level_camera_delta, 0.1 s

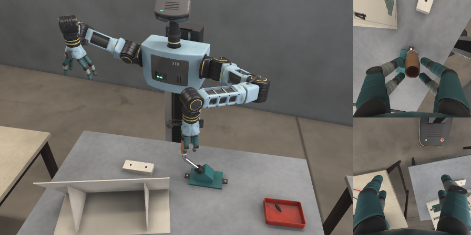R -426 645 1102, 0 100 0, 94 0 -35, 112, tips 19 -66 131, 19 66 131, -19 66 131, -19 -66 131. L 57 784 787, -1 100 0, -11 0 99, 32, tips 19 24 131, 19 -24 132, -19 -23 131, -19 23 131. Base. Camera 972, 1 63 77, 100 -1 0

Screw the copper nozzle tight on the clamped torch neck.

R500500500t500500500i500500500m500500500r500500500 L496499511500425500499t500500500i500500500m500499500r500501500 B500500500
